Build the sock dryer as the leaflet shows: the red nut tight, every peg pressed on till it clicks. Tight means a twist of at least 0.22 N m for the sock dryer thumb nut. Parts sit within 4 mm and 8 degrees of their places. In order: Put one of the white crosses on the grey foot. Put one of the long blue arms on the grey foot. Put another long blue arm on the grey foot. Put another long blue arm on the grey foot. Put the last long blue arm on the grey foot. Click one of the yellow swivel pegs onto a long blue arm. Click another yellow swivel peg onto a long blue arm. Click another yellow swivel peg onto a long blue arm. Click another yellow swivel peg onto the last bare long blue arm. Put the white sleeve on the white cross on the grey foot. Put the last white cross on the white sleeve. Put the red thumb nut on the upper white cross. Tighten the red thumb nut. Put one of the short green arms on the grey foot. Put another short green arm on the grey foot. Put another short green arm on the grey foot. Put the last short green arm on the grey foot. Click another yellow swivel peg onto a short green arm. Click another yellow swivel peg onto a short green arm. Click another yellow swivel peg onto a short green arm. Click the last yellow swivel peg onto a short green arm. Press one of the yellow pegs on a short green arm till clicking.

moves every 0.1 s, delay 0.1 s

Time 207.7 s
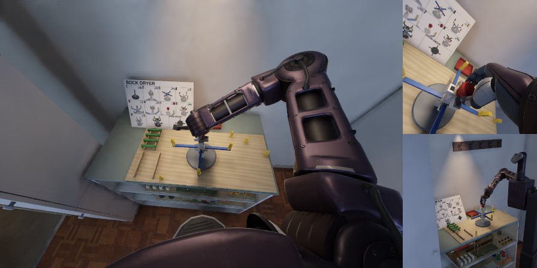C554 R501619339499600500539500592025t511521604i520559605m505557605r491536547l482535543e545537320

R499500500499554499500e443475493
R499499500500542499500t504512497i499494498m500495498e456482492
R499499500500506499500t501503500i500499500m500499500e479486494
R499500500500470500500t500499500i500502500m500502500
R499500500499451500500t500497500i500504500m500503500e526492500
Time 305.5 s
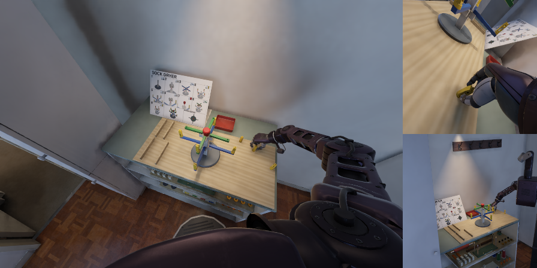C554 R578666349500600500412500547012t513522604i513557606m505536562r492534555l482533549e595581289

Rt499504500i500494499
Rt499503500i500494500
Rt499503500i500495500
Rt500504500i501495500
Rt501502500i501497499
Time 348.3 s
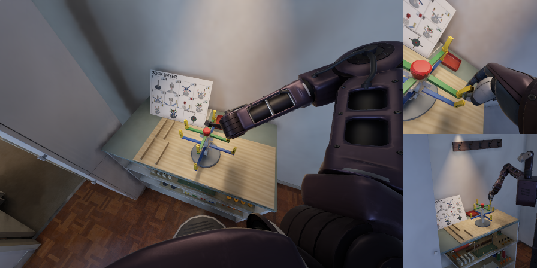C554 R531615333497600502547500588001t512529604i514549605m505538553r492534548l482534543e577534309

hold
Rt502505499i501495499
Rt499500500i500499500
Rt500498500i500502500
Rt500496500i499504500
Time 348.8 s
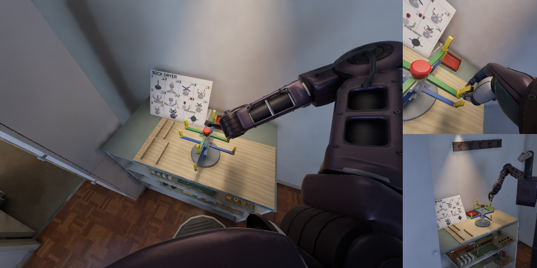C554 R531615333498600502547500588004t511528604i514550605m505538553r492534548l482535543e577534309

Rt501496500i500504500
Rm500500501
Rt501498500i500503500m500498503r500499503l500500501
Rt500498500i499502500m500500505l500499504
Ri499502500m500500505r500500506
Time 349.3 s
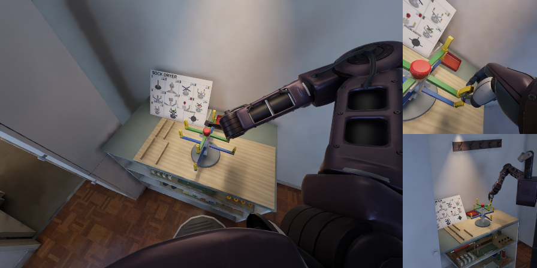C554 R531615333498600502547500588009t512524604i514555605m505537555r492534549l482534544e577534309

Rm500500503r500501504l500499502
R499496499i499501500m500500502l500500501
R499491499m500500502r500500502l501499502
R499486499e502488496
R499481499m500500502l501499502e502484494
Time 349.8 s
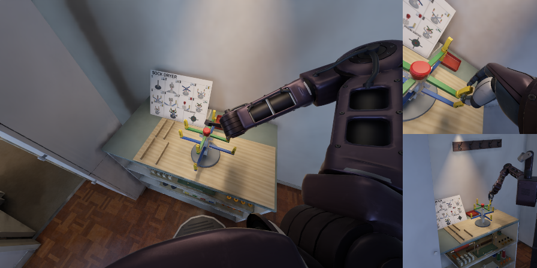C554 R531612333497600502547500588012t512522604i513557605m505537560r492534555l482533548e578532308

R499480499e502483493
R499482498m500500502l500500501e501484493
R499488499e499487496
R499494499
hold
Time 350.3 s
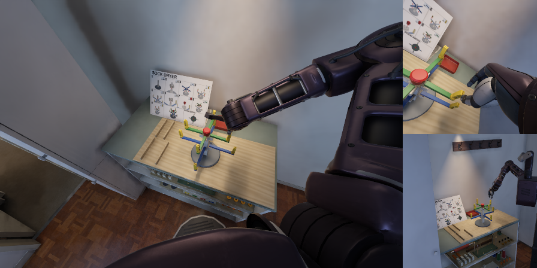C554 R531605333497600502547500588012t512522604i512557605m505537562r492534555l482532550e578526306

hold
R499494499
R499487499t500493500i500507500e501488494
R499474499t500486500i500514500e501476488
R499464499e499466482
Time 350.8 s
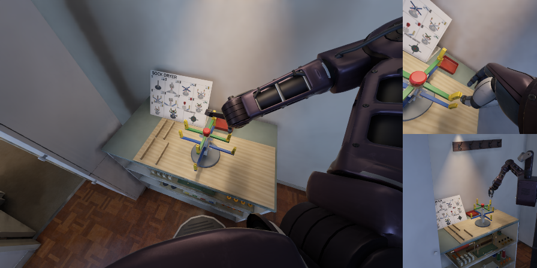C554 R531600333497600502547500588021t512516604i512563605m505537562r492534555l482532550e578521304

R498458499e502467479
R498459499e505475479
R499468499e506485484
R500480499
R499490499
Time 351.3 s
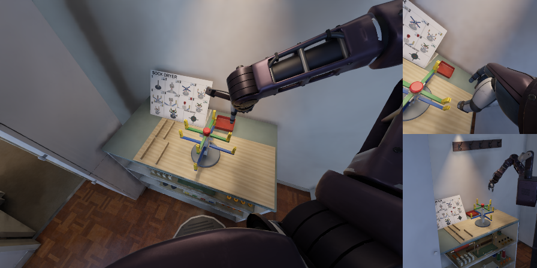C554 R531583333497600502547500588032t512508604i512571605m505537562r492534555l482532550e579510296

hold
hold
hold
hold
hold
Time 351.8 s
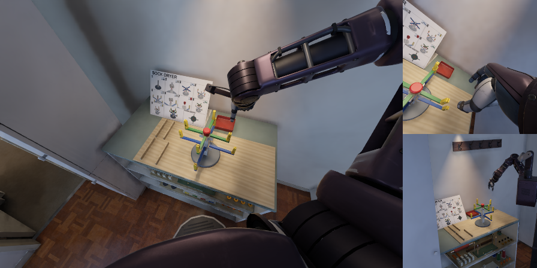C554 R531582333498600502547500588033t512508604i512571605m505537562r492534555l482532550e580509295

hold
hold
hold
hold
hold
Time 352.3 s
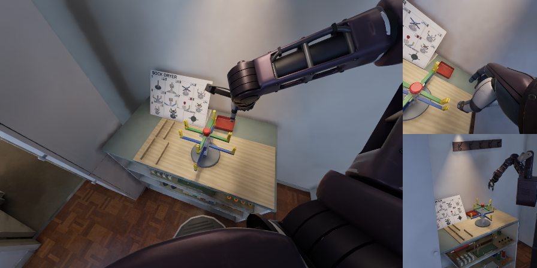C554 R531582333498600502547500588033t512508604i512571605m505537562r492534555l482532550e580509295

done
